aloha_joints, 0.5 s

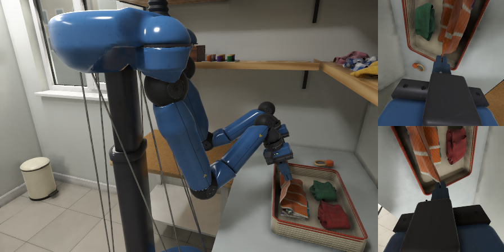R joints -36 13 114 -25 -110 -50, 495 -27 974, 43 -18 -89, 85 -24 46, 2. L joints 3 11 115 7 -99 -105, 561 213 964, 45 -10 -89, -86 24 -46, 3. Torso joints 692. Base. Camera 181 -796 1460, -7 94 -35, 100 7 -2
[0.050, 0.186, 2.011, 0.120, -1.735, -1.836, 0.03, -0.622, 0.227, 1.986, -0.436, -1.917, -0.868, 0.02, 0.692, 0.000, 0.000, 0.000]

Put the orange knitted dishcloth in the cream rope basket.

[0.023, 0.280, 1.822, 0.102, -1.711, -1.828, 0.06, -0.532, 0.276, 1.857, -0.338, -1.862, -0.898, 0.00, 0.692, 0.000, 0.000, 0.000]
